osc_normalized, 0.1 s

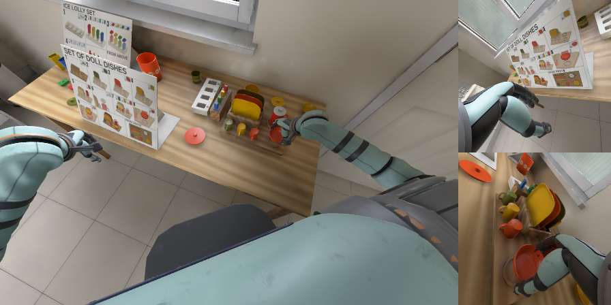R 404 -363 77, -3 0 -100, 100 4 -3, 63, tips 12 1 105, 18 77 106, 4 76 105. L 453 259 204, 0 0 -100, -98 -20 0, 42, tips 13 -12 105, 18 -67 106, 4 -67 105. Base. Camera 116 -24 650, 42 -18 -89, -33 -94 4

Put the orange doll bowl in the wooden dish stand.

[0.000, 0.000, -0.043, 0.000, 0.000, 0.000, -0.20, 0.000, 0.000, 0.000, 0.000, 0.000, 0.000, 0.000, 0.000, 0.000, 0.000, 0.000, 0.000, 0.000, 0.000, 0.000, -0.07, 0.000, 0.000, 0.000, 0.000, 0.000, 0.000, 0.000, 0.000, 0.000, 0.000, 0.000, 0.000]
